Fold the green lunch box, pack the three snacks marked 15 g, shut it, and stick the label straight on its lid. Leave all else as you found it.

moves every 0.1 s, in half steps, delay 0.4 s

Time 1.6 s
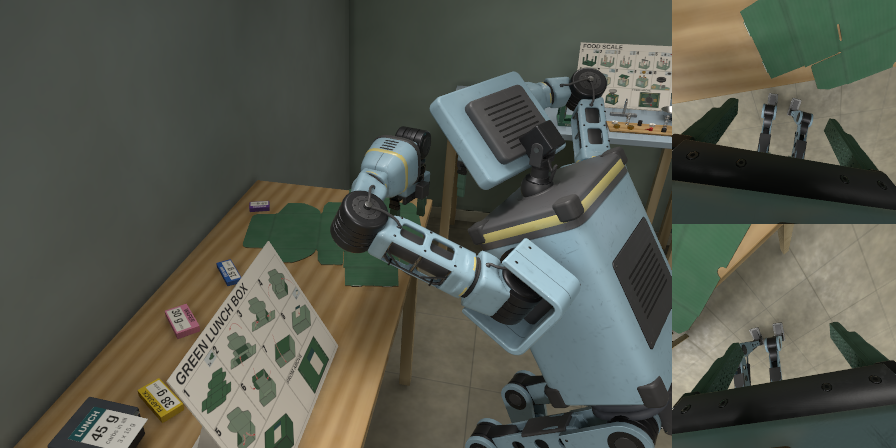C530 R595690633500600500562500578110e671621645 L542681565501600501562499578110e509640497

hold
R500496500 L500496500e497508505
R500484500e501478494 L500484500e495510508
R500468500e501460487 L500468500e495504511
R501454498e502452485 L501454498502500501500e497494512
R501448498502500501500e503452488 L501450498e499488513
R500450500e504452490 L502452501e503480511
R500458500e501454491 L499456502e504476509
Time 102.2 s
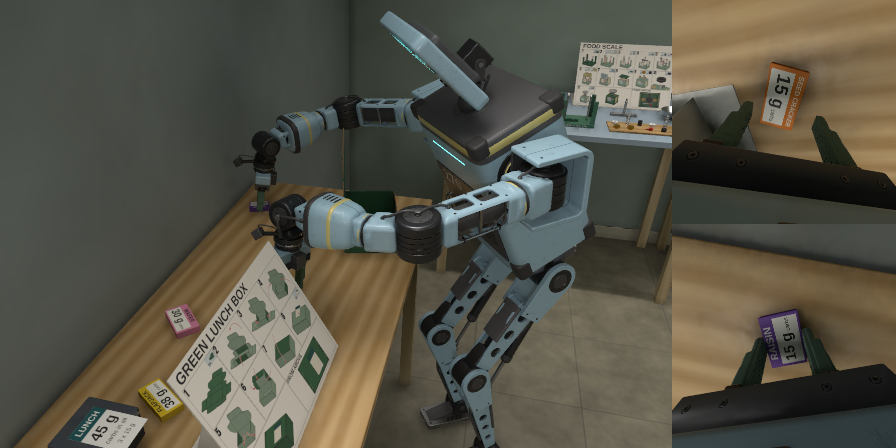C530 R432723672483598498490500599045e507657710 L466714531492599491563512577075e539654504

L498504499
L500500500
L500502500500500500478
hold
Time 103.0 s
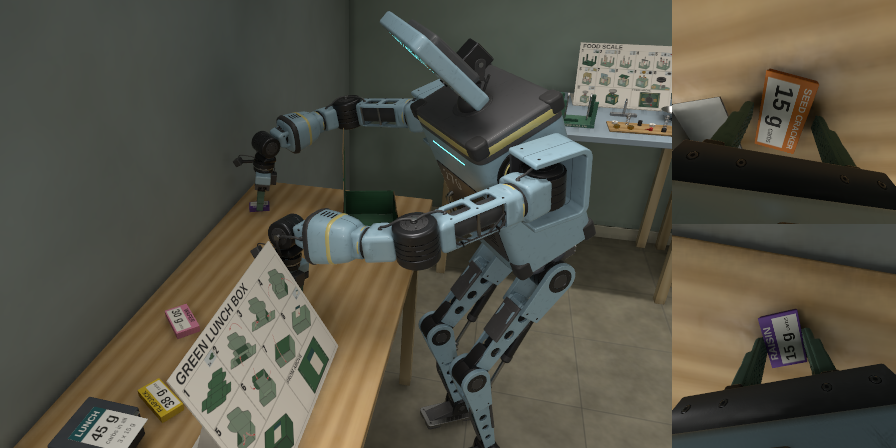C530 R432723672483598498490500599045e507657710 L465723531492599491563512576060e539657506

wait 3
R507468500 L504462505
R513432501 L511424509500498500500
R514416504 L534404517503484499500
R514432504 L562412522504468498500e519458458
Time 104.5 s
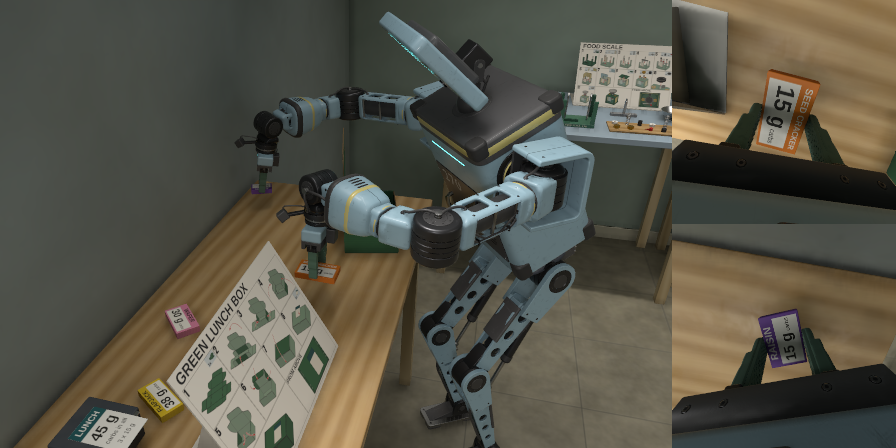C530 R435706673483599498490500599045e509650714 L494693540497600495509505599055e549644488

L536486510504476498500
L514496504
hold
hold
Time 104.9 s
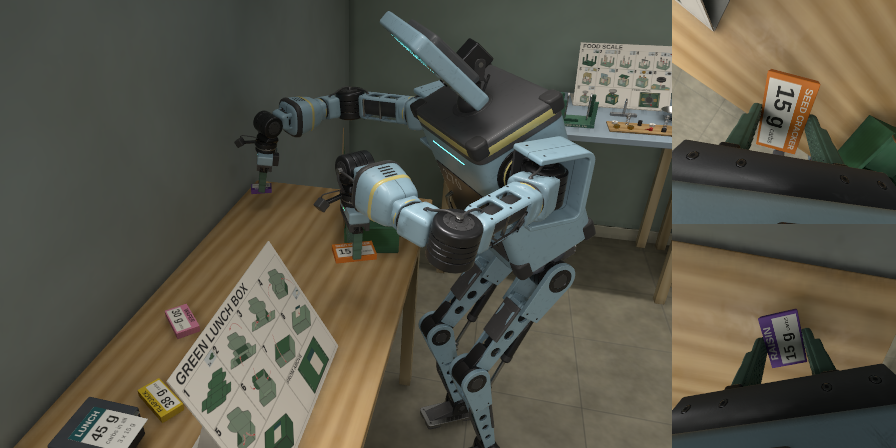C530 R435706673483599498490500599045e509650714 L510685544499600499473501596055e555642482

B499500499
B493497492
B480493478
B466489462
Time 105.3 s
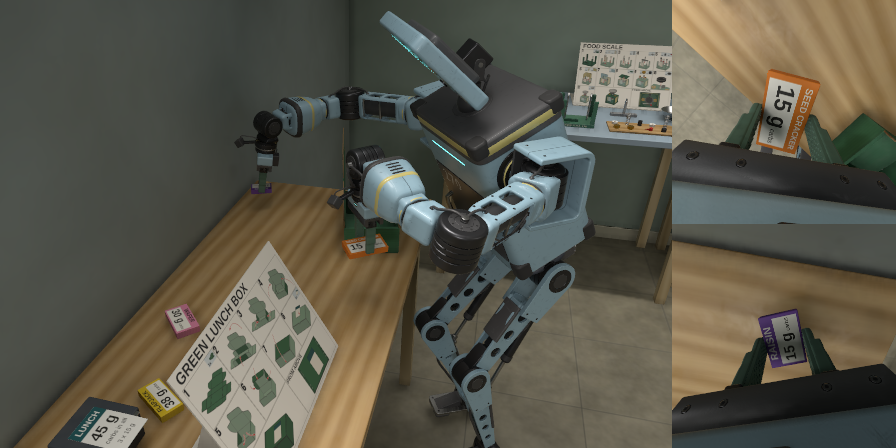C530 R435706673483599498490500599045e509650714 L514684545500600500466500594055e555642481

R509496508 B454486448
B446484440
B443483436
B443483436
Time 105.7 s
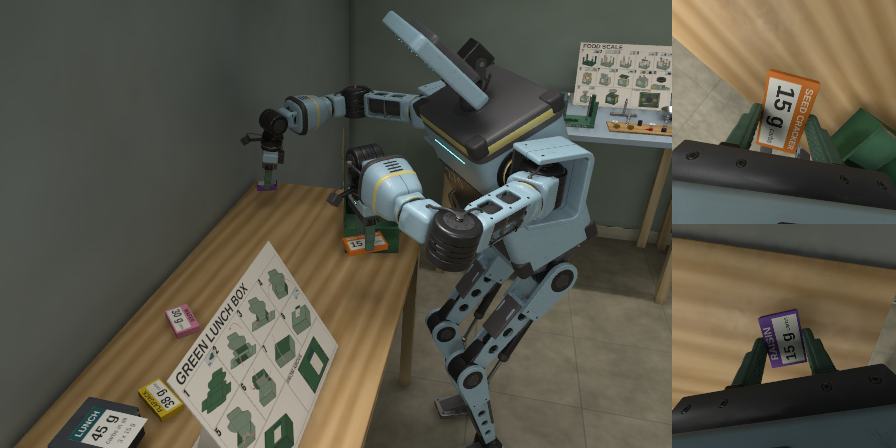C530 R449707692483599500498500600045e522650724 L517685559500600500474500597055e554642490

B448484441
B457487451
B469490464
B482494479
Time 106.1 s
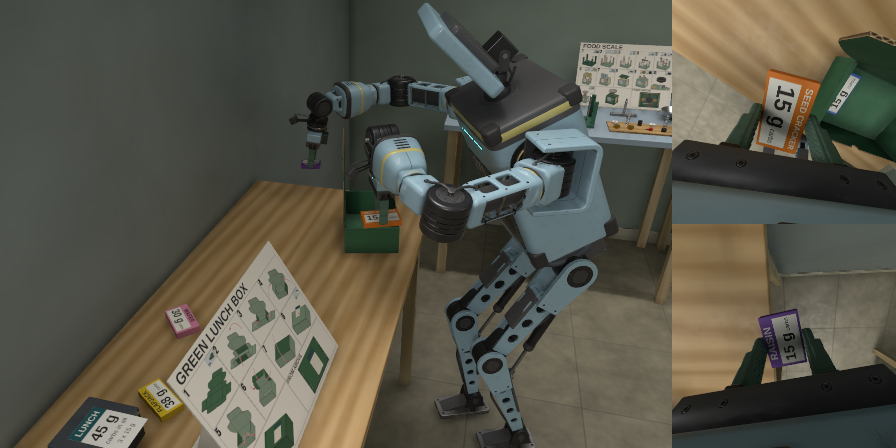C530 R484706730483599502515500599045e566650752 L530684588500600500491500600055e554642515

hold
hold
hold
hold
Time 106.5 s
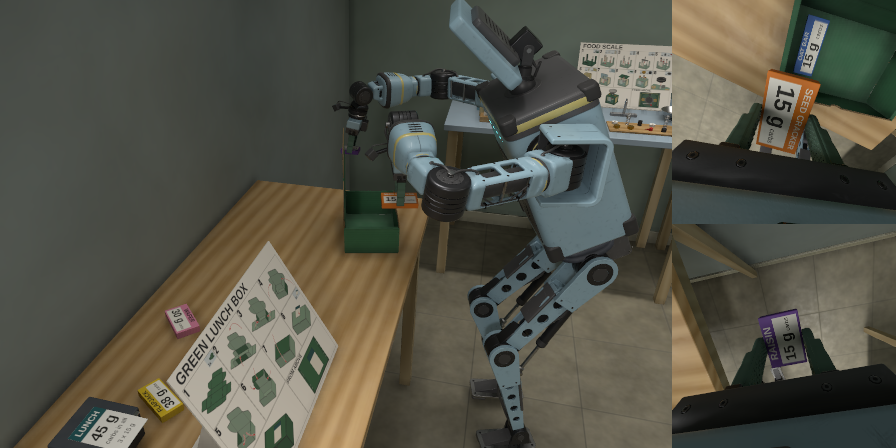C530 R513706753483598504526500597045e596650765 L541684606499600500502500600055e557642531

hold
hold
hold
hold
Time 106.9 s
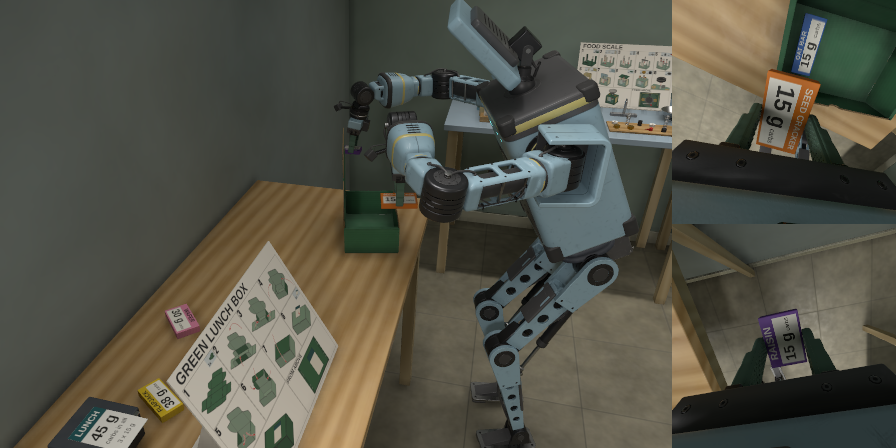C530 R511706752483599504526500597045e595650765 L540684605500600500502500600055e556642531

R508492468500496500500 L478510528
R517484431500492500500 L452520558
R521482405500490500500 L438526574
R525480395500488500500 L434528579
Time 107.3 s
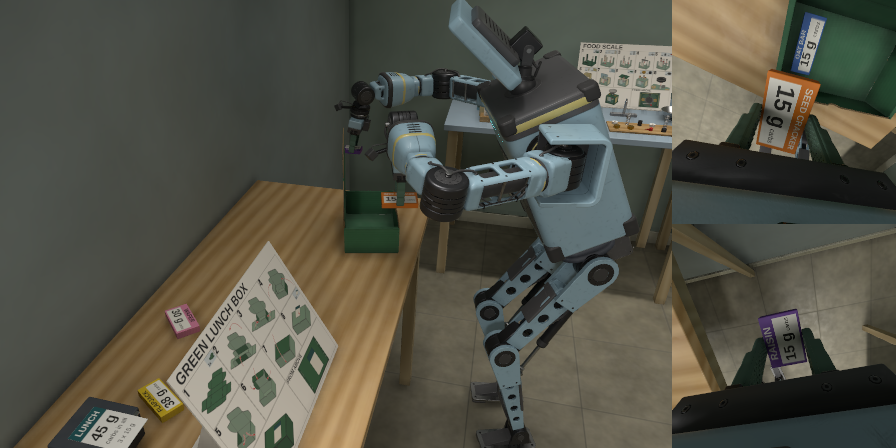C530 R512706752484599504526500597045e596650765 L540684606500600500502500600055e557642531

R527476388500488500500 L434534579
R527476388500488500500e471494482 L440542574
R526478389500486500500e466490479 L459568547
R526478389500486500500e460494473 L479594522
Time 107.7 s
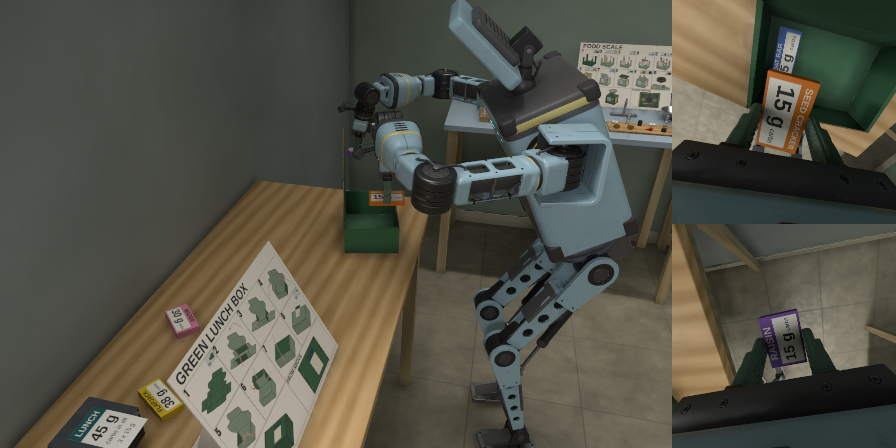C530 R516703734483598503519500598045e594650764 L529689619501600500502500600055e551644546

R527478392498488499500e458496469 L492604505
R524476400498490499500 L497594501
R520484418500490500500 L500578500
R515488438500492500500 L500556500e503522502
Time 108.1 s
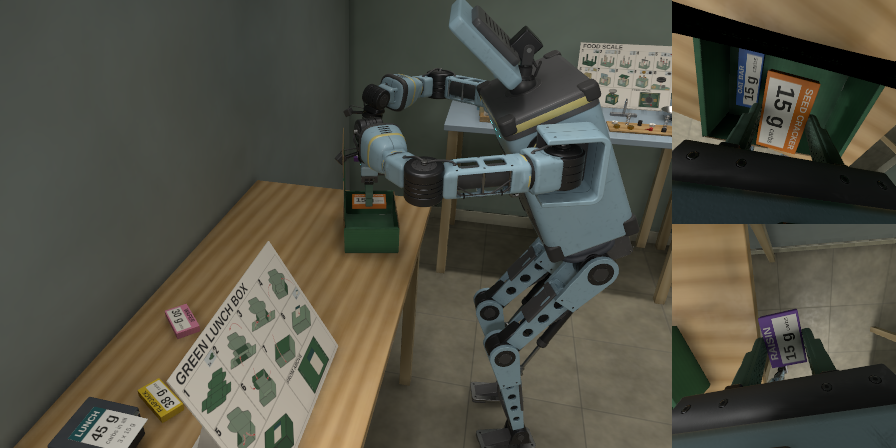C530 R522698710483598502509499600045e587649760 L520704630501600499502500600055e549651559

R508494468 L500528500
hold
R500500500
hold
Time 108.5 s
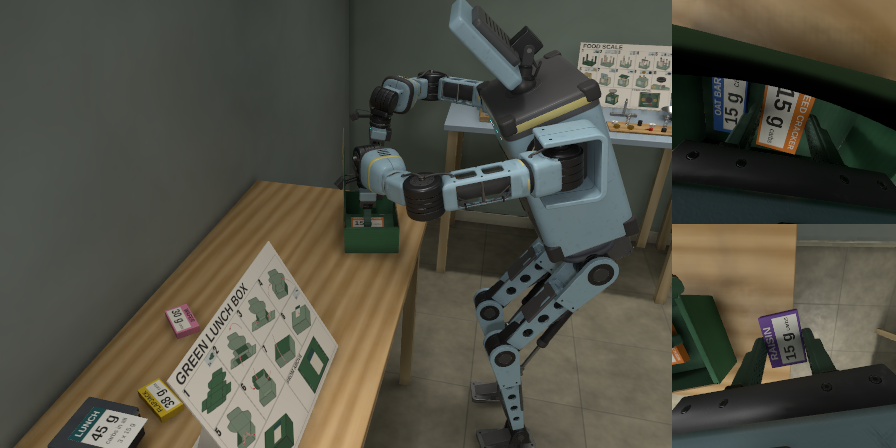C530 R526694692482598501502499600045e579648753 L520721630500600500502500600055e551659560

hold
hold
R498500499
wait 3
L500502500500500500510
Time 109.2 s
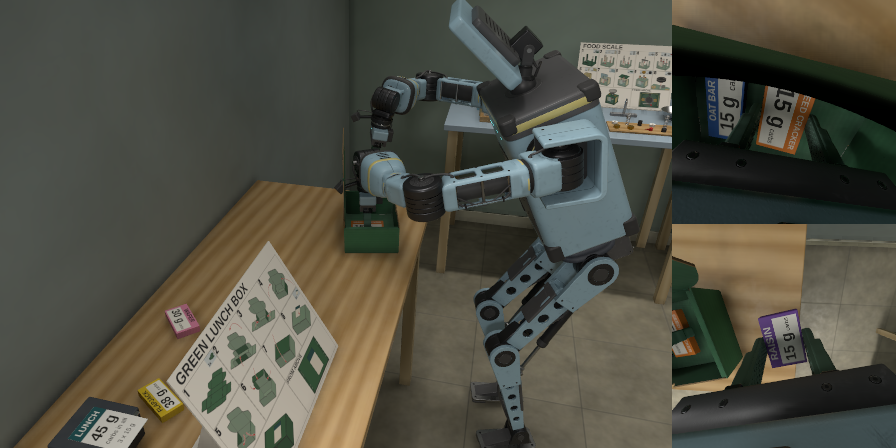C530 R526694690483598500502500600045e579648752 L520721630500600500502500600055e551659560

L500502500500500500509
hold
hold
L500480500
L500444500
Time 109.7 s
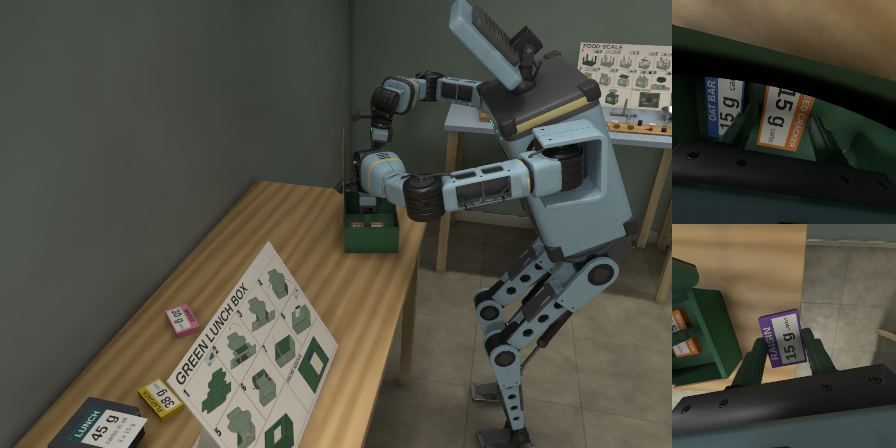C530 R526694690483598500502500600045e579648752 L520722630500600500502500600064e551659560

R498500480 L503410499
R495500447 L503390499
R491502417 L503388488500508500480e496440483
R487502403e444498430 L504394467501524498500e498440468
R488500398e444496420 L507406443499542497500
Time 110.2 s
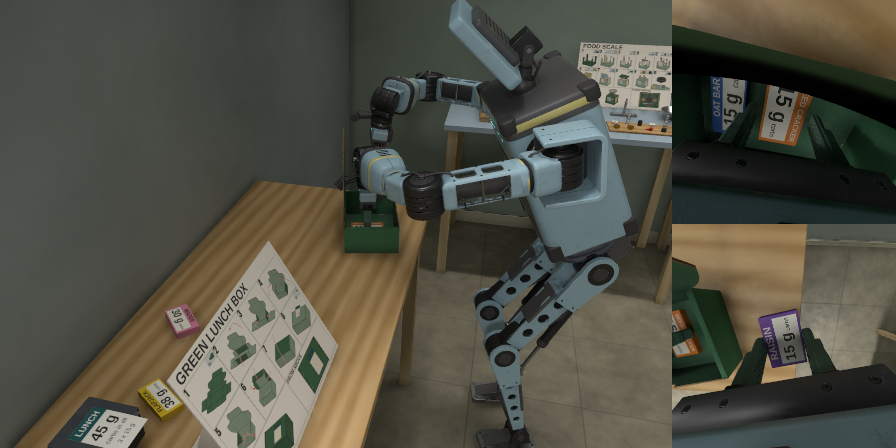C530 R526694690483598501502500600045e578648751 L520714630500600500502500600064e550654559

R489500397e448498416 L510416424501558498500
R488506398e456502416 L512426413500568500500
R487512403e462504417 L511428410498570499500e525458426
R489534423 L509428414499570497500e528448432
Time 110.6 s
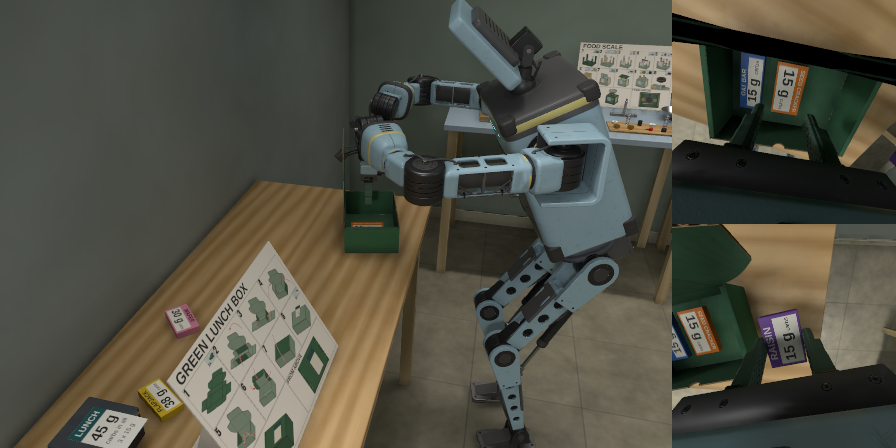C530 R523694669483599501502500600045e566648737 L521688624500600500519500598044e550642553

R492570460 L505432416499568497500e532446437
R496592488 L490440425499568497500e530456448
R498596499 L470458442499570497500e520462472
R500582500 L445478459500570500500e506474499
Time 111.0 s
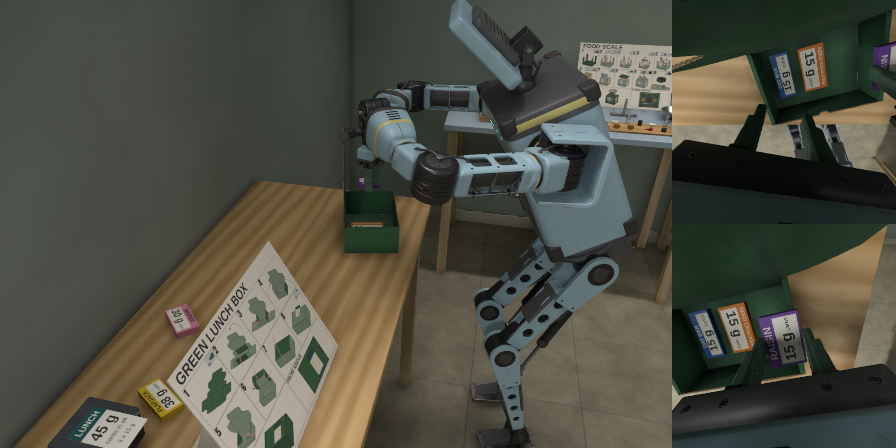C530 R520698649483599501502499600045e558650719 L523672605500600501565499576044e555633536

R497556501 L422488478500568500500e491484525
R502540501 L416508491498560499500e478500543
R499516502 L423510499500548500500
L448510501500532500500
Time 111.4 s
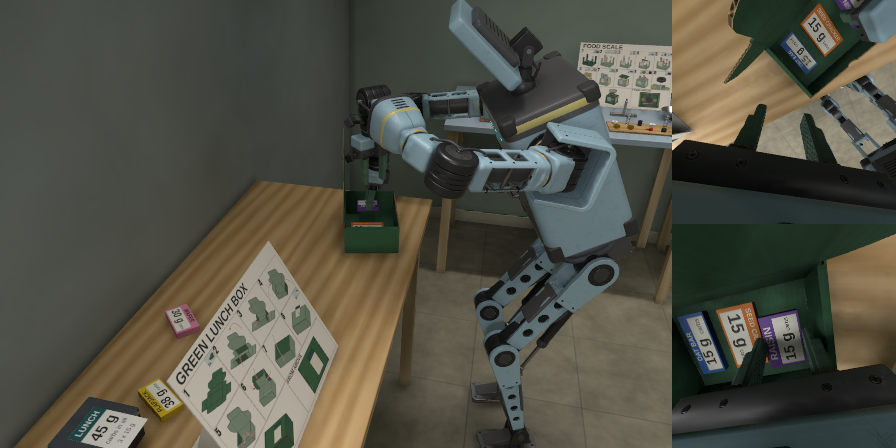C530 R520716648483598501502499600045e558659717 L517662592501600501594499535044e559625530

R500498500497500501500 L476506501
L494502501
L500500500501500503500
hold
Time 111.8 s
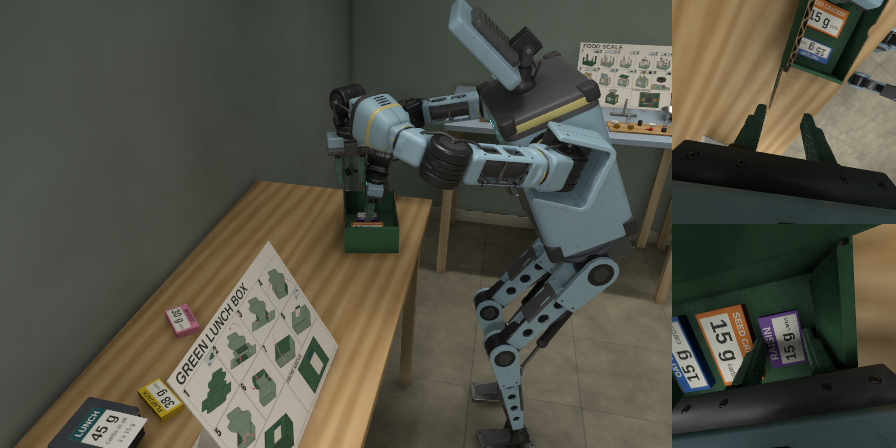C530 R519722648483599501502499600045e559662717 L502664590502600500600498500044e555626538

hold
R500502500
R500504500500500500509
R500504500
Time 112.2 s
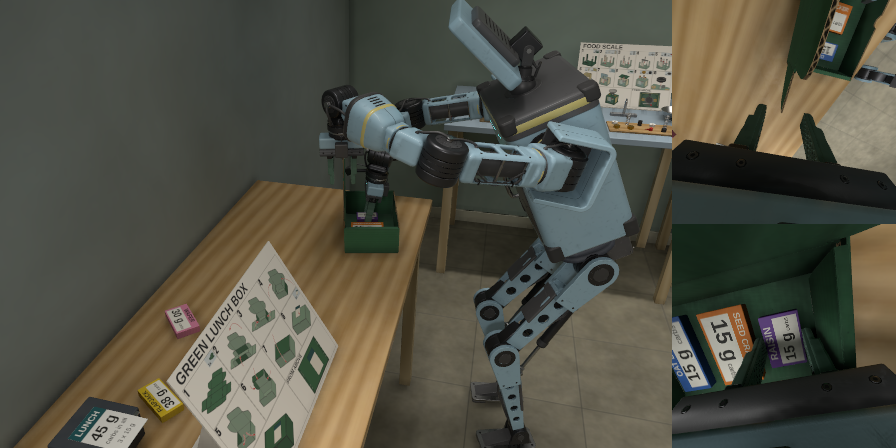C530 R520722648483598500502501600045e559662718 L501664590501600500600499498044e555626539

hold
hold
hold
hold
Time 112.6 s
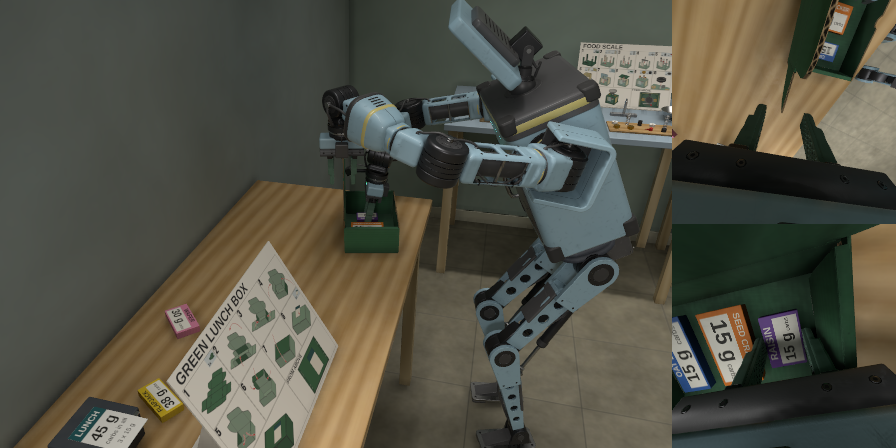C530 R520722648483598500502501600045e559662718 L501664590501600500600499498044e555626539

R500494500501500498500
R500464500501500494500
R500430500500500488500
R502404501501500484500
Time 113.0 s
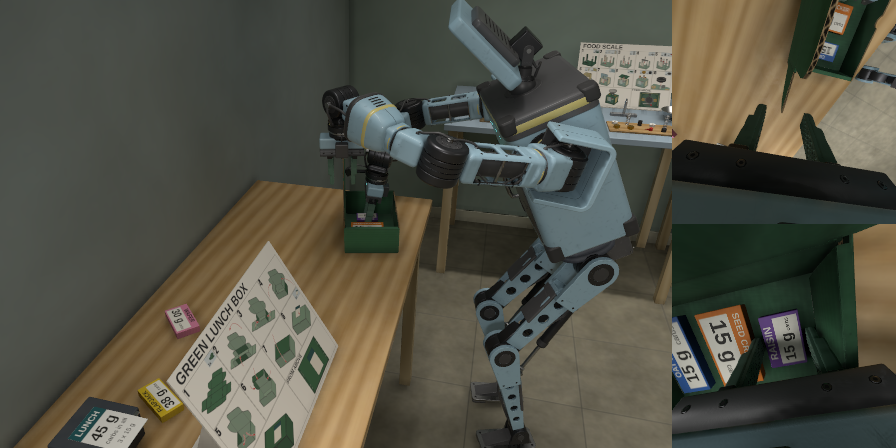C530 R520722648483598500502500600054e559663718 L501664590501600500600499498044e555626538

R502392504500498481490e487442490
R503392511502488482500
R503400521501474487500
R503414533501454491500
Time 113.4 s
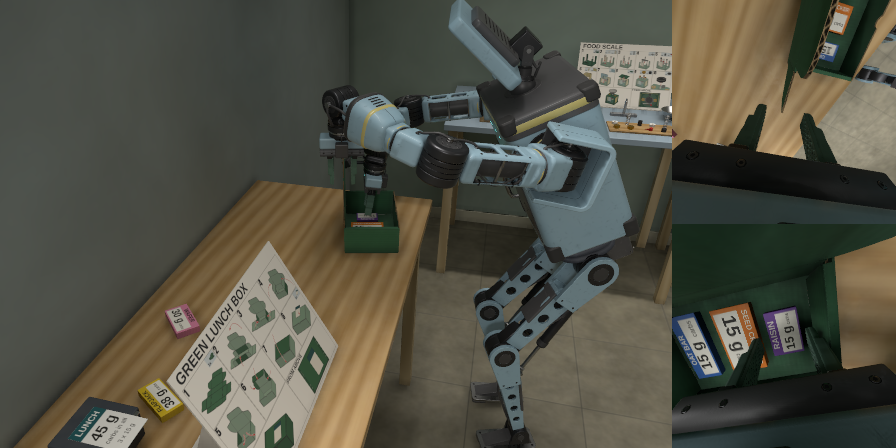C530 R520706648492600500502500600053e558657717 L501664590501600500600499498044e555626539

R502426542502440497500
R504432547501434498500e512450531
R504432547500432500500e518440539
R499436547500432500500e518440532
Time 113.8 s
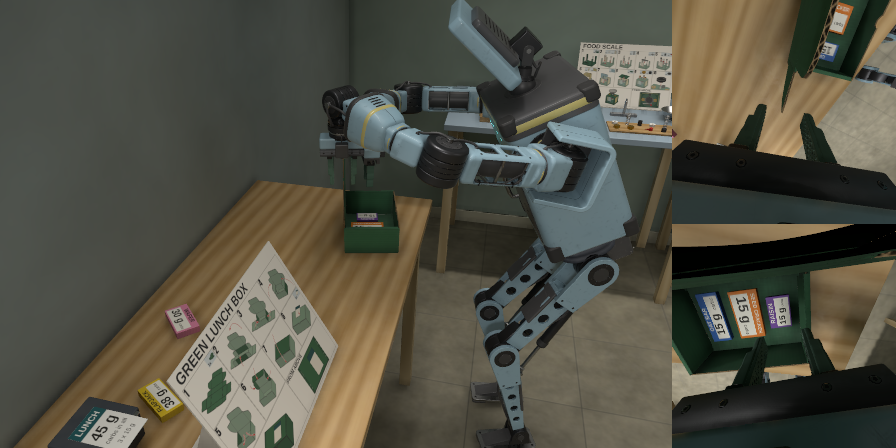C530 R520687652500600499482501598044e557645718 L501664590501600500600499498044e555626539

R493444542501430498500e517448525
R477450537501432498500
R464464532501432498500e504470498 L500502500
R448478524501432498500e500472486
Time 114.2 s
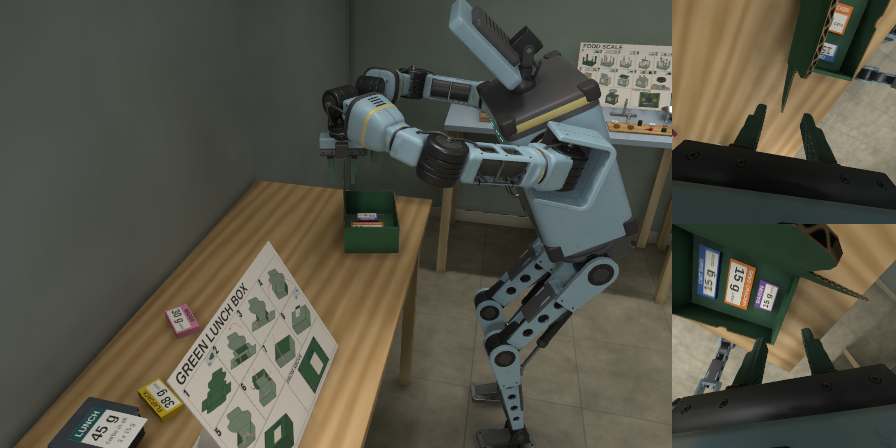C530 R521673662500600499437500578044e560634725 L501664590501600500600499498044e555626539

R436486517501432498500e491480469
R433492513500438500500
R440500510500450500500
R464504506500470500500
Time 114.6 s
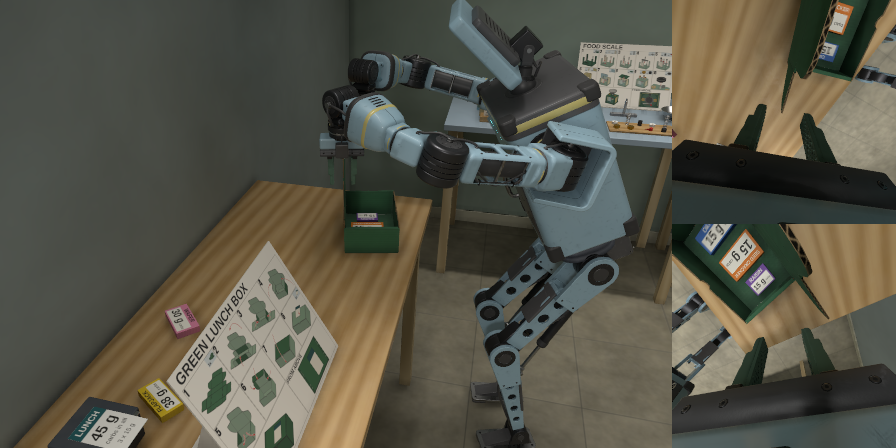C530 R514665669501600500407501538044e562627725 L501664590501600500600499498044e555626538

hold
hold
hold
R502534497500500504500 L504530498499500502500
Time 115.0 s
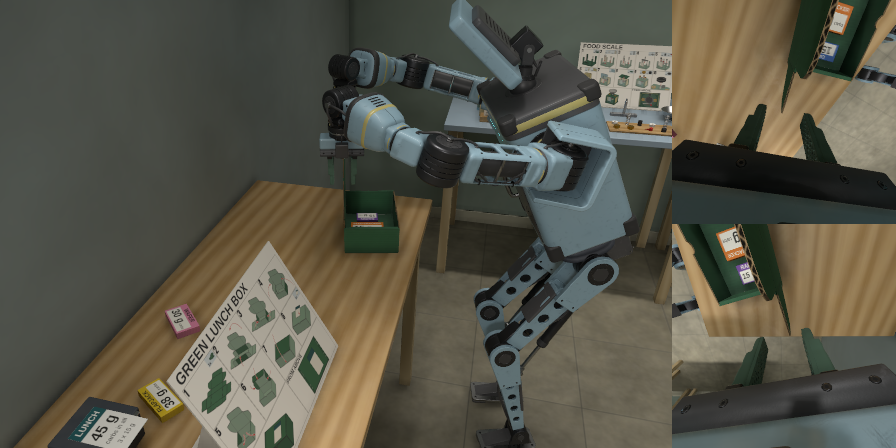C530 R502664671502600500400502503044e559626718 L501664590501600500600499498044e555626539

R506564494499500506482 L506560494500500504482
R504568498500500504500 L506566494500500504500
R500550500501500503480 L501548498501500503474
R501536498500500500500 L500534500
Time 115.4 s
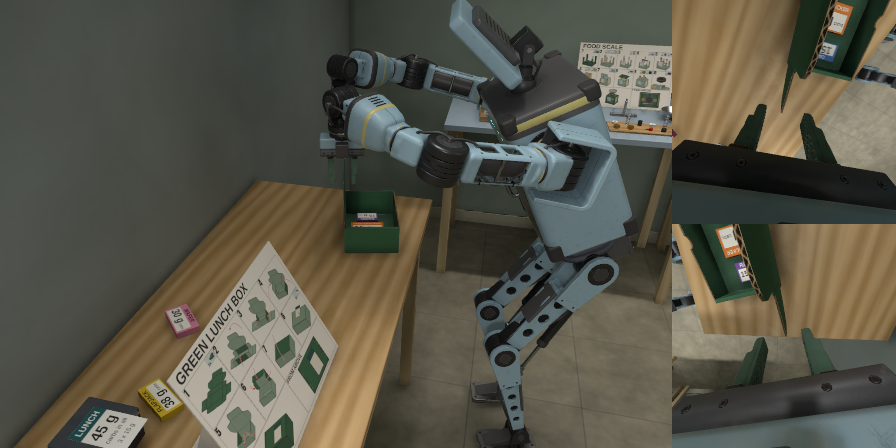C530 R502666671500600500400500502044e559628719 L501666590500600500600500498044e556627538

R500524500500500500484 L498524499500500500484
R500510500500500500500
hold
L500504500
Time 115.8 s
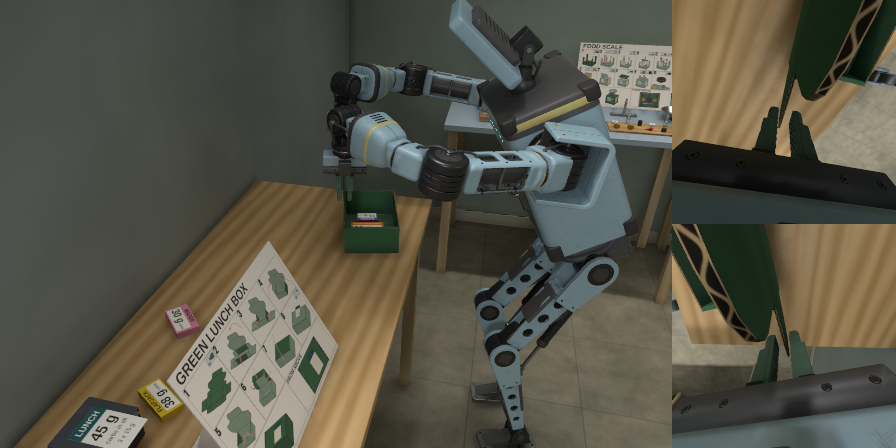C530 R503678670498600500400498502016e559634722 L502677590498600500600502498016e556633534

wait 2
R500504500500502500500 L500504500500496500500
R507504500500518500500 L509504501500480500500
R515504498500538500500e504494509 L517504503500460500500
R525504494498556499500e506494513 L525504506501444498500e505494489
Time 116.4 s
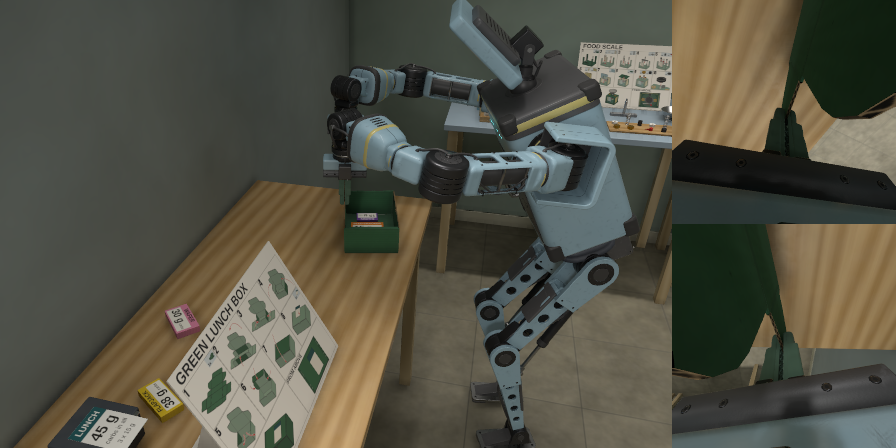C530 R503679670498600500400498502002e559635722 L502678590498600500600502498002e556633534

R530504490498566499500e506494513 L527504510501434498500
R530504486498572499500 L528504515501428498500
R529504480498576499500 L529504518501424498500
R526504476498576499500 L527504524501422498500
